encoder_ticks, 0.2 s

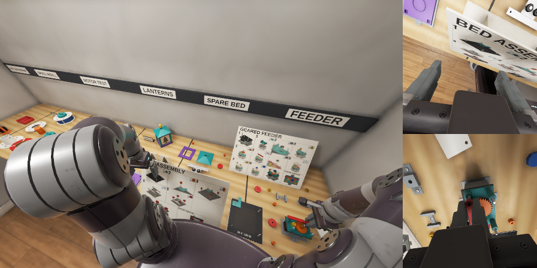R joints 37 18 29 111 -1 21 55, 316 -385 896, 0 -1 -100, -100 1 0, 12. L joints 42 -10 10 131 0 49 -30, 235 348 1072, 1 1 -100, 21 -98 -1, 94. Torso joints 705. Base. Camera 20 24 1585, 69 22 -69, 30 -95 0
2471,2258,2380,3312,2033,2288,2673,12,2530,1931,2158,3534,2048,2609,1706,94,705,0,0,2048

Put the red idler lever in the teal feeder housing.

2472,2272,2388,3306,2032,2273,2672,0,2530,1931,2158,3534,2048,2609,1707,94,705,0,0,2048
